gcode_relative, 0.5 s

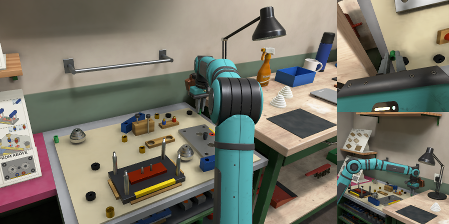R 592 -636 52, 0 0 -100, 38 93 0, 16. Camera 8 333 601, 56 -69 -45, -77 -64 4

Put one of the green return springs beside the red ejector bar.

G91 G1 X-25.7 Y95.5 Z64.1 A-0.2 B0.0 C-20.5 S0.4
